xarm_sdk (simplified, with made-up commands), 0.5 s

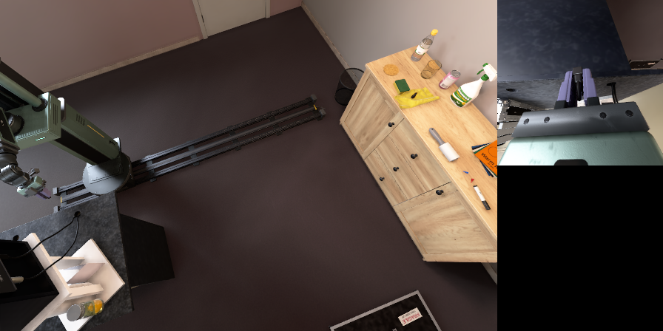R 505 161 1032, 38 10 -92, -25 97 0, 13. Base. Camera 1148 1162 2144, -37 4 -93, 30 95 -8
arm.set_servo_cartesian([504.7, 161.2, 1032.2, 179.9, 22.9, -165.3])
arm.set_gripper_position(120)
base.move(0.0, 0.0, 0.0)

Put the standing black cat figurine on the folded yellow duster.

arm.set_servo_cartesian([504.1, 161.7, 1032.5, 179.9, 22.9, -165.3])
arm.set_gripper_position(32)
base.move(-3.6, 77.4, 0.2)
